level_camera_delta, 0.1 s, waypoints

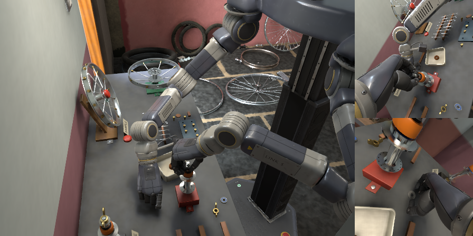R -70 793 525, 0 100 0, 17 0 -98, 22, tips 17 21 106, 17 72 107, 6 43 74, -10 40 66, -21 39 59. L 32 631 530, 0 100 0, 89 0 -46, 6, tips 14 -36 123, 22 -61 125, 4 -53 124, -12 -53 122, -28 -55 109. Base. Camera 1617, 0 64 77, 100 0 0

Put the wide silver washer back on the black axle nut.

R500500500499501500499t500501500i500500500m500500500r500500500l500500500 L500500501500507500494t505473488i498520493m500505498r500501500l500501500 B500500500
